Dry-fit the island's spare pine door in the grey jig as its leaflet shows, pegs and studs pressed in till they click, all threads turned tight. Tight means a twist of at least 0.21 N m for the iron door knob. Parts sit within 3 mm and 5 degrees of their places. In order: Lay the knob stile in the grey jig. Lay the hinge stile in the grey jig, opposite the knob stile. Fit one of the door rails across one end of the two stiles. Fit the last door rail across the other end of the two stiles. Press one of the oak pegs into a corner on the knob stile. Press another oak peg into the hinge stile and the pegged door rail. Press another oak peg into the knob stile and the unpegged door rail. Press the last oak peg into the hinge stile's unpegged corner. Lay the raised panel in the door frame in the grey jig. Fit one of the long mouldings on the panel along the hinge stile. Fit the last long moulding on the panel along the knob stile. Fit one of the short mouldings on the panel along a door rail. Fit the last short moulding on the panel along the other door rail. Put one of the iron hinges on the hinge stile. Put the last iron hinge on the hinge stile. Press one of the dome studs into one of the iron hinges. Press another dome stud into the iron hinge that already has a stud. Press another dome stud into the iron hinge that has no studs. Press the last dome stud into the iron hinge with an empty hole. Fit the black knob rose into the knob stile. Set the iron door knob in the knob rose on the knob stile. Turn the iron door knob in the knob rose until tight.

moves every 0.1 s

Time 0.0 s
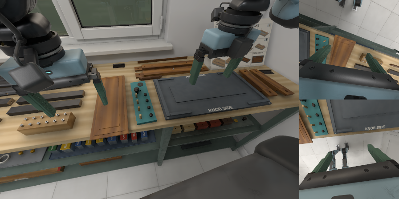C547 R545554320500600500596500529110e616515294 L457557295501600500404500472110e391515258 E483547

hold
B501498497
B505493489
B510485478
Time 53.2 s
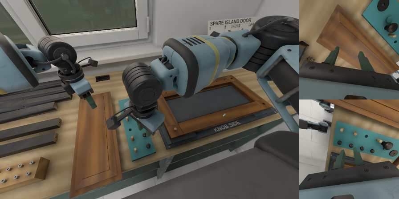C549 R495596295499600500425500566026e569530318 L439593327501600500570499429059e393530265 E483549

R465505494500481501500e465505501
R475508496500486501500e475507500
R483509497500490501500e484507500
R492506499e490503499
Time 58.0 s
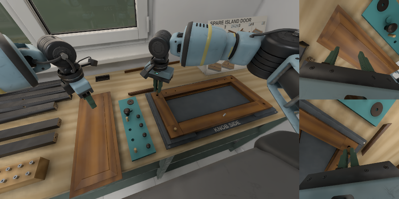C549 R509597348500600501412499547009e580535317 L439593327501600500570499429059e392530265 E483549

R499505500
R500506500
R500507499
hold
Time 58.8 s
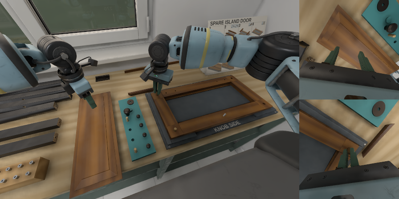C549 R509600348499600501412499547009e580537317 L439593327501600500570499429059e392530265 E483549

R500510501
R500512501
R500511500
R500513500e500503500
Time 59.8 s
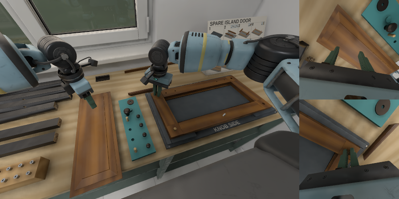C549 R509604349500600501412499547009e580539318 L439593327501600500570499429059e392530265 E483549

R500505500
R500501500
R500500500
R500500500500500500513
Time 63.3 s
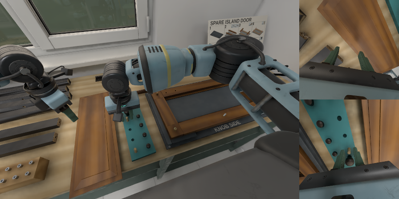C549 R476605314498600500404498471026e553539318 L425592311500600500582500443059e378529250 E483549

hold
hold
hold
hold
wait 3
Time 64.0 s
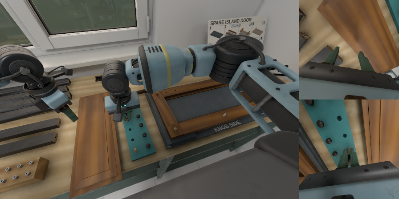C549 R476605314498600500404498471009e553539318 L425592311500600500582500443059e378529250 E483549

R500488500
R501476500
R508466501500502500500e508479499
R518465502499505500500
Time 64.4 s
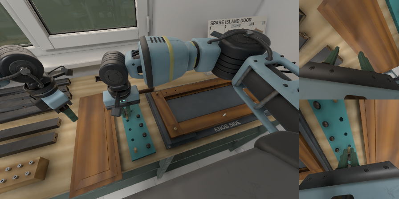C549 R476599314498600500404498471009e555534318 L425592311501600500582500443059e378529250 E483549

R538474506500511500500
R557489508500516499500
R566495508499518499500e564495495
R568498508499519499500e565498490
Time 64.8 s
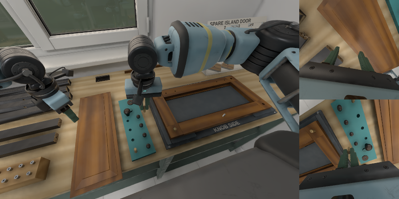C549 R498590318498600500400498492009e576531317 L425594311501600500582500443059e378530250 E483549

R567500508500519499500e564502484
R567502508500519499500e562504479
R567502509500519499500e563503473
R568502509499520499500e560506468
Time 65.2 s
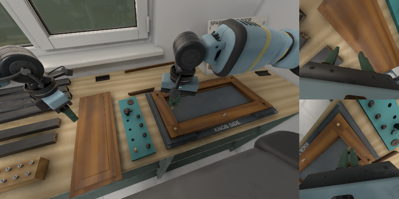C549 R523589320499600501401499517009e604532308 L425593311501600500582500443059e378529250 E483549

R567503508499519499500e556508464
R567503508500519499500
R566501509500519499500
R566502508500519499500
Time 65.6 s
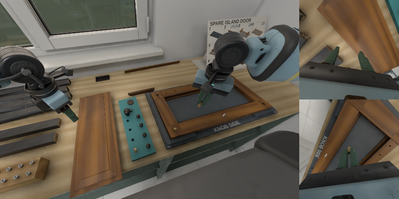C549 R556591325500600500412499547009e626536291 L425593311501600500582500443059e378529250 E483549

R566502508500519500500
R566502508500519500500
R566502508500519499500
R566502508500519499500
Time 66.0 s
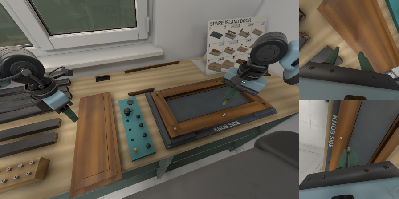C549 R584591328500600500429499570009e639541273 L425593311501600500582500443059e378529250 E483549

R566502509500519499500
R565502509500518499500
R563502508500518499500
R560503508501517500500e505507483 Le499500500
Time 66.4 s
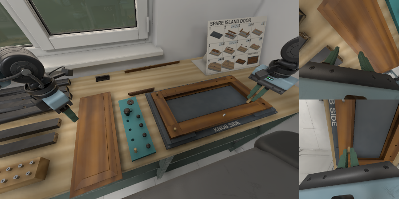C549 R612592331500600500451500587009e643543261 L425593311501600500582500443059e378529250 E483549

R551505507501515500500
R543506506500512499500
R531507505500509499500
R521508503500506499500
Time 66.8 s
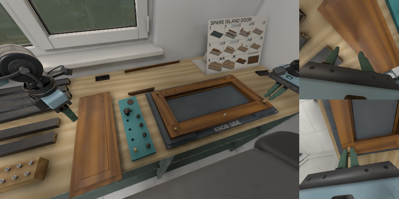C549 R632594334501600500468500595009e644544257 L425592311500600500582500443059e378528250 E483549

R511505502501503499500
hold
R500500500500500500500
hold
hold
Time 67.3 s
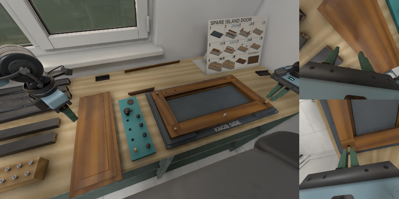C549 R635595334501600501471500596009e645544257 L425592311500600500582500443059e378529250 E483549

R499502500
R499504499500500499500
R499505499
R500504500
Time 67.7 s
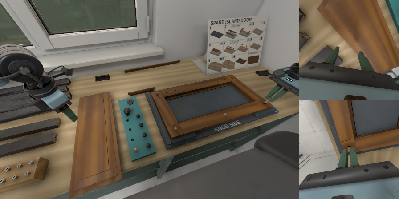C549 R634597334502600501470500596009e645544257 L425592311500600500582500443059e378529250 E483549

R500505500
R500506500
R500505500
hold
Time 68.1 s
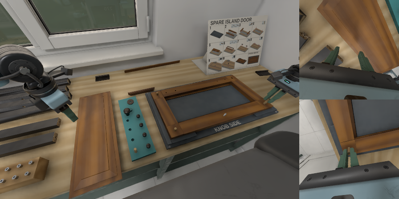C549 R634599334502600501470500596009e645544257 L425592311500600500582500443059e378529250 E483549

hold
hold
R500505500
R500509500
R500511500
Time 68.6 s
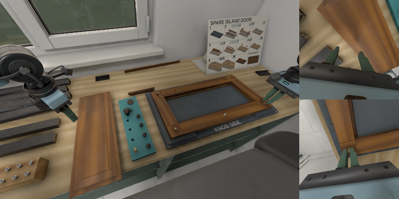C549 R634600334502600501470500596009e645544257 L425592311500600500582500443059e378529250 E483549

R500511500
R500513500
R500514500
hold
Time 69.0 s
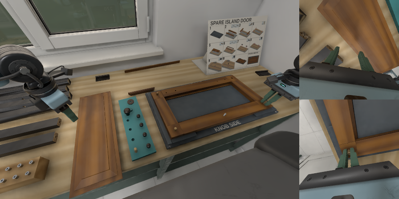C549 R634603334502600501471500596009e645544257 L425592311501600500582500443059e378529250 E483549

R500508500
R501508500500500500500
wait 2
R500504500
R500502500
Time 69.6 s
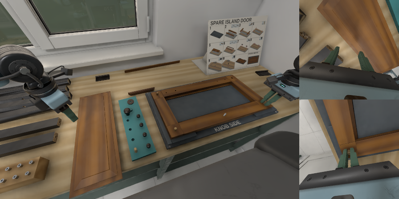C549 R634603334502600501471499596009e645544257 L425592311501600500582500443059e378529250 E483549

R500501500
R500501500500500500513
hold
hold
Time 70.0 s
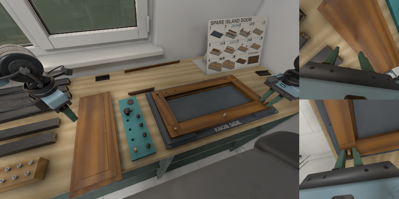C549 R634603334502600501471499596022e645544256 L425592311500600500582500443059e378529250 E483549

hold
hold
R501501500
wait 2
R500501500499500501500
hold
R500498500500500501500
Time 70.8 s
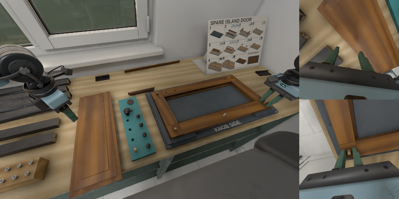C549 R634603334501600500471500596022e645544257 L425592311500600500582500443059e378529250 E483549

R500496500
R500497500500500500478
hold
hold
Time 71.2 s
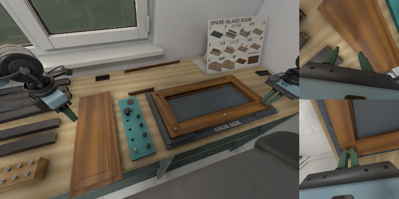C549 R634602333501600501471500596009e645544257 L425592311500600500582500443059e378529250 E483549

hold
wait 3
R502500501
hold
R502500500
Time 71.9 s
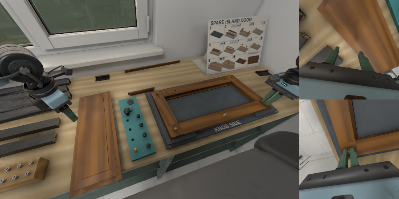C549 R634602334500600500471500596009e645544257 L425592311500600500582500443059e378529250 E483549

R502500500500500500513
hold
hold
hold
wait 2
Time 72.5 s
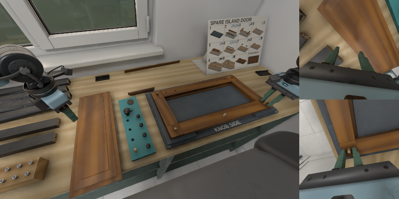C549 R635602334500600500471500596022e645544257 L425592311500600500582500443059e378529250 E483549

R495488502500499500500
R487477504500496500504
R469478510500491500500
R452487516500486500500
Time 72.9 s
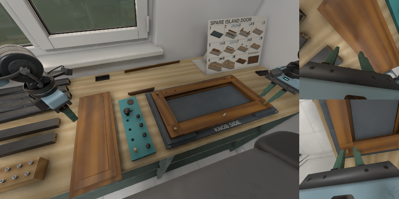C549 R628595336500600500465500594026e644543260 L425592311500600500582500443059e378529250 E483549

R441494521500482500500
R437497522500481500500
R435499522500480500500
R435500521500480500500e476494543
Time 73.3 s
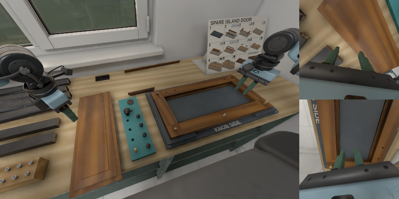C549 R605594344500600500443500582026e637542276 L425592311500600500582500443059e378528250 E483549

R434500516500481500500
R433500511500480500500
R432502501500479500500
R432501493500480501500e471496530
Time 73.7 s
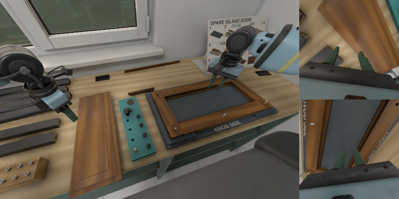C549 R573594350501600500419500559026e625540293 L425592311500600500582500443059e378529250 E483549

R434501484500480501500e473495525
R436500476500480500500e473497523
R440501469500481500500e473499521
R442501463500482500500e473497519
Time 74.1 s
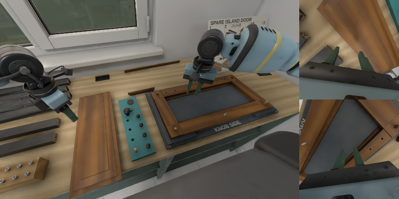C549 R545594340500600500405501533026e613539303 L425592311500600500582500443059e378529250 E483549

R446501458500484501500
R448501454500484501500
R452502452500485500500
R453501451500485500500e459498518
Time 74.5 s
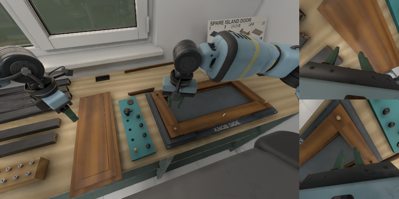C549 R522595321500600500400500509026e599539311 L425593311500600500582500443059e378529250 E483549

R453501449500485500500e455495517
R454501449500486500500e449496515
R455501452500486501500e447499512 L500498501500500500500
R458504454499487501500e446501508
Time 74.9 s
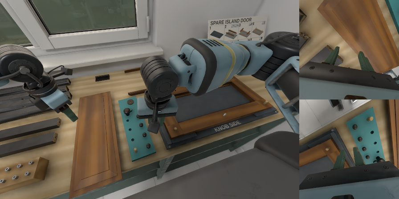C549 R503595299500600501401500487026e578537318 L425592311500600500582500443059e378528250 E483549

R462504460499488501500 L500500500
R469505467500490500500
R477508475500493500500
R484508483499495500500
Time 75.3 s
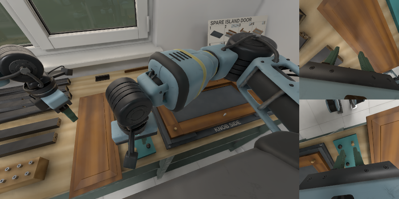C549 R489598285500600500404500473026e558538319 L425592311500600500582500443059e378529250 E483549

R492505491
R498502497500499501500
R500500500
hold
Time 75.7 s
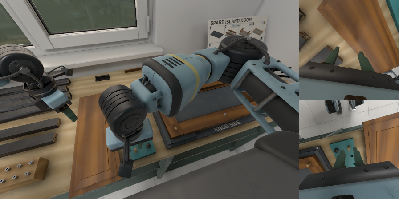C549 R487599282499600500404499470026e555539319 L425592311500600500582500443059e378529250 E483549

hold
R500507500
R500513500
R500514499
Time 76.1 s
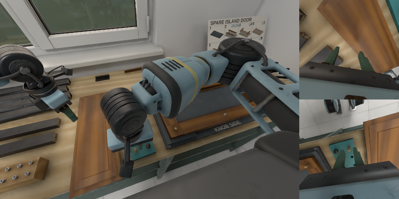C549 R487602282499600500404499470026e555541319 L425592311500600500582500443059e378529250 E483549

R500511500500500501500
R500506500
hold
hold
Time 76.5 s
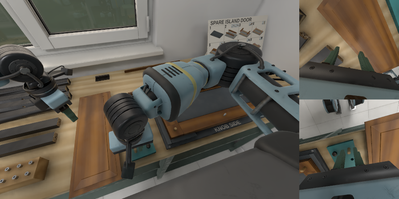C549 R487605282498600500404498470026e556543319 L425592311500600500582500443059e378529250 E483549

R500500500500500500474
hold
hold
hold
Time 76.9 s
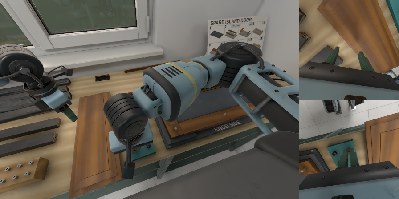C549 R487605282498600500404498470009e556543319 L425592311500600500582500443059e378529250 E483549

hold
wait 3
R501489501
R504477503500501500500
R514472513500505499500e520480501
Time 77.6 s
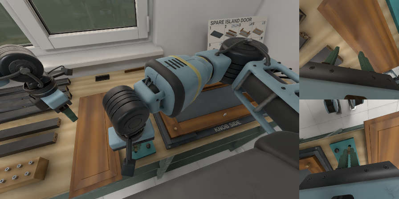C549 R488599283498600500404498472009e557541319 L425592311500600500582500443059e378529250 E483549

R526473525500509499500
R538479536499513500500
R546486543499516500500
R548493546500517499500
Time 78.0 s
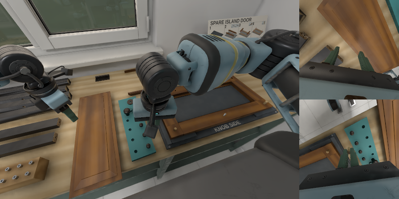C549 R505591299498600499400498492009e578536318 L425592311500600500582500443059e378529250 E483549

R549496547500517499500e557498485
R549499547500517499500
R549500547501517499500
R550501546500517499500
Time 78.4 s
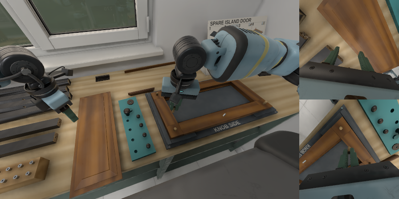C549 R526591320499600500402499517009e601537310 L425593311500600500582500443059e378529250 E483549

R550499545500517500500
R551500544501518500500e532502480
R552500543501518499500e527499481
R553500542500518499500
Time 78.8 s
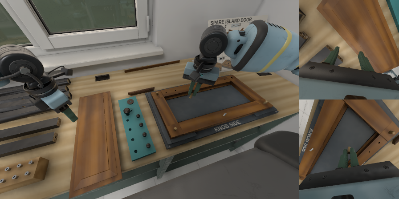C549 R546590336500600500408500540009e615538301 L425592311500600500582500443059e378529250 E483549

R554499541501518499500
R555502539501519499500
R555500538501519500500
R557500537500519500500
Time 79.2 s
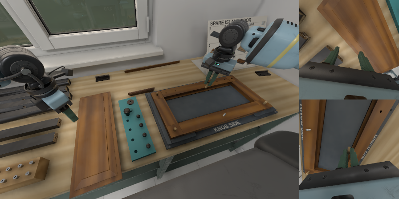C549 R573591355500600500425500566009e621540296 L425593311500600500582500443059e378529250 E483549

R558500536500520499500e505498495
R558500534501520499500e501497499
R557500533501519499500e497500502
R555501532501519500500e492499508
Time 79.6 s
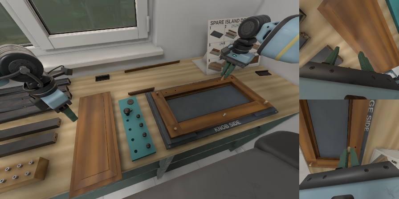C549 R598591369500600500447500585009e622539295 L425592311500600500582500443059e378529250 E483549

R552504531501518500500
R545504527501515499500
R537506522501513499500
R526509517501510499500
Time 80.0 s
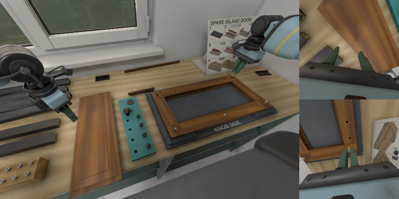C549 R616592379501600500465500594009e615540301 L425592311500600500582500443059e378529250 E483549

R517511511500506499500
R507507506
hold
R499500501
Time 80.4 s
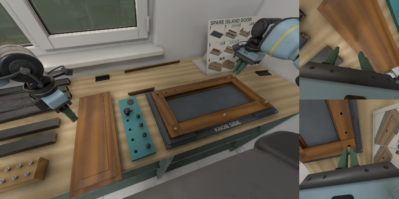C549 R620595381502600500470500596009e611541305 L425592311500600500582500443059e378529250 E483549

hold
hold
hold
R499503500
R498506500501501499500
